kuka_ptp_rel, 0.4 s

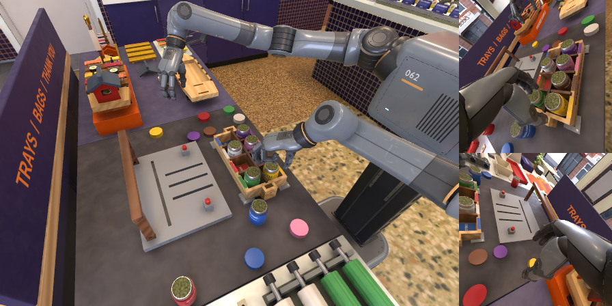R joints 57 64 -21 50 92 -86 -52, 653 -501 190, 0 1 -100, 72 70 1, 69, tips 17 4 124, 27 89 125, 6 89 124, -13 40 67. L joints 86 42 -86 119 50 -56 62, 490 -116 123, 5 1 -100, -69 72 -3, 60, tips 16 -8 124, 27 -84 125, 6 -84 125, -13 -41 61. Torso joints 640. Base. Camera 791 222 620, -30 -62 -73, -90 43 1

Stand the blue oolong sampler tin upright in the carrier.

R: PTP_REL {A1 -0.14, A2 0.06, A3 0.07, A4 0.01, A5 0.08, A6 0.03, A7 -0.10}
R: GRIP(68.7)
L: PTP_REL {A1 -0.56, A2 7.51, A3 0.98, A4 -5.44, A5 12.40, A6 7.81, A7 -16.38}
L: GRIP(68.4)
L: SET_ring({ring_x 0.2, ring_y -0.1, ring_z 2.0})
